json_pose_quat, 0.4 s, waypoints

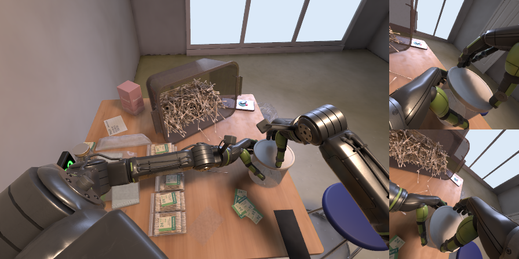R 538 132 131, 0 0 -100, 79 61 0, 87, tips 15 -10 123, 21 92 125, 4 92 125, -13 93 121, -28 94 108. L 537 143 60, 34 -83 -43, -93 -38 0, 96, tips 15 20 118, 22 -104 125, 4 -100 125, -12 -98 121, -28 -98 106. Camera 84 55 602, 54 46 -71, 65 -76 0
{"right": {"position": [0.538, 0.132, 0.131], "rotation": [0.000, -0.442, -0.897, -0.001], "gripper": 0.087, "thumb": [0.015, -0.010, 0.123], "index": [0.021, 0.092, 0.125], "middle": [0.004, 0.092, 0.125], "ring": [-0.013, 0.093, 0.121], "little": [-0.028, 0.094, 0.108]}, "left": {"position": [0.537, 0.143, 0.060], "rotation": [0.296, 0.703, -0.472, 0.443], "gripper": 0.096, "thumb": [0.015, 0.020, 0.118], "index": [0.022, -0.104, 0.125], "middle": [0.004, -0.100, 0.125], "ring": [-0.012, -0.098, 0.121], "little": [-0.028, -0.098, 0.106]}}

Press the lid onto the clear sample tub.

{"right": {"position": [0.538, 0.132, 0.133], "gripper": 0.073, "thumb": [0.015, 0.003, 0.124], "index": [0.021, 0.090, 0.125], "middle": [0.004, 0.090, 0.125], "ring": [-0.013, 0.091, 0.121], "little": [-0.028, 0.092, 0.109]}, "left": {"gripper": 0.091, "thumb": [0.015, 0.012, 0.121], "index": [0.022, -0.095, 0.127], "middle": [0.004, -0.099, 0.126]}}
